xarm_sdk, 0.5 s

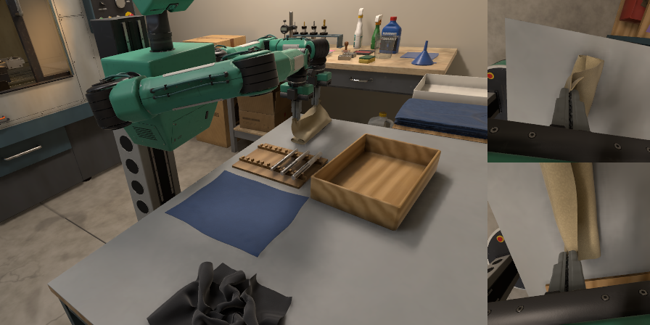R 409 270 89, 1 -1 -100, 99 -11 1, 2. L 425 443 94, 1 0 -100, 99 -11 1, 2. Base. Camera 799 -794 514, -45 76 -48, 87 48 -6
right.set_servo_cartesian([408.9, 269.7, 89.3, 179.4, 0.4, 83.7])
right.set_gripper_position(12)
left.set_servo_cartesian([425.2, 443.2, 94.4, 179.3, 0.1, 83.9])
left.set_gripper_position(16)
base.move(0.0, 0.0, 0.0)

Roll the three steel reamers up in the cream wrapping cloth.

right.set_servo_cartesian([376.2, 272.9, 59.9, 179.5, 0.4, 83.7])
left.set_servo_cartesian([390.2, 447.7, 62.9, 179.4, 0.2, 83.9])
left.set_gripper_position(4)
